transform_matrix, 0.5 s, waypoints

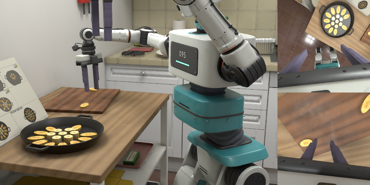R 341 -562 85, -3 6 -100, -90 -43 0, 49. L 440 -19 405, 0 0 -100, 0 -100 0, 128. Base. Camera 804 1228 556, -36 -90 -26, -93 37 -1
right matrix: 0.426 -0.904 -0.028 0.341 -0.902 -0.427 0.064 -0.562 -0.070 -0.002 -0.998 0.085; gripper: 0.049
left matrix: 1.000 0.000 0.000 0.440 0.000 -1.000 -0.001 -0.019 0.000 0.001 -1.000 0.405; gripper: 0.128
base: 0.000 0.000 0.000

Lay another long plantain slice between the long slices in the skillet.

right matrix: 0.285 -0.959 -0.002 0.280 -0.959 -0.285 -0.006 -0.754 0.005 0.003 -1.000 0.071
left matrix: 1.000 0.000 0.000 0.440 0.000 -1.000 0.000 -0.019 0.000 0.000 -1.000 0.405
